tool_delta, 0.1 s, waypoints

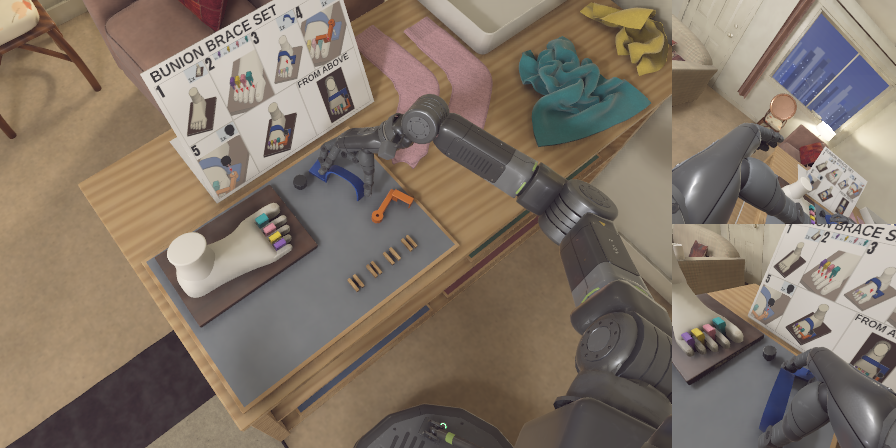R 21 974 543, -22 91 -35, -84 0 54, 92, tips 15 -8 124, 23 96 127, 6 101 125, -9 40 66, -21 39 60. L -304 642 -34, 38 21 90, 92 -2 -38, 96, tips 15 12 123, 21 -106 124, 4 -106 125, -13 -107 122, -28 -104 102. Base. Camera 1019, 0 91 41, 100 0 0

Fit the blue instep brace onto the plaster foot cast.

R499500501499501501493t500506500i500503498m500495500r500500499l499500500 L500500499500500500500 B500500500
